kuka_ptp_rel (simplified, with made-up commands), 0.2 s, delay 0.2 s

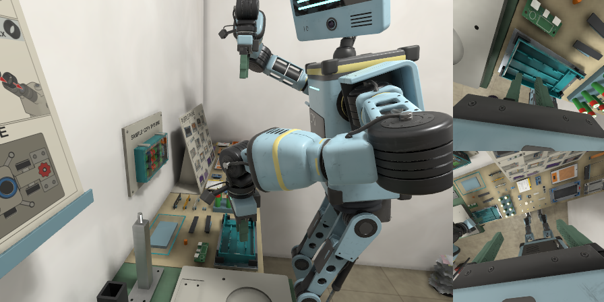R joints 122 5 -67 84 110 -115 88, 364 21 446, 0 0 -100, 0 -100 0, 110. L joints 79 82 -87 119 85 -74 -125, 323 393 65, -6 -11 -99, 32 -94 9, 27. Torso joints 503. Base. Camera 299 942 458, 12 -94 -31, -99 -14 3

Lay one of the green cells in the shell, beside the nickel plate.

R: PTP_REL {A1 -0.15, A2 0.03, A3 -0.08, A4 -0.02, A5 -0.04, A6 0.06, A7 -0.09}
L: PTP_REL {A1 2.56, A2 -1.16, A3 -3.29, A4 1.40, A5 5.73, A6 4.91, A7 13.92}
